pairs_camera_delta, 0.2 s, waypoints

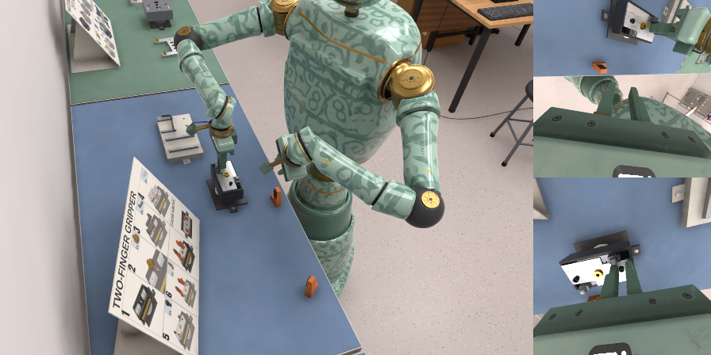R -138 -46 1365, -6 71 71, -33 -68 66, 13. L 39 -33 1214, -24 18 95, -23 -96 13, 25. Base. Camera 1040, 7 -70 -71

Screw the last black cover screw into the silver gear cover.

R: position x=+6 y=+6 z=-5 rotation rx=+0.4 ry=+0.0 rz=+0.5 grip=-1 | L: position x=-1 y=+0 z=+0 rotation rx=+0.0 ry=+0.1 rz=-0.1 | base forward=+0 left=-1 turn_left=-0.1
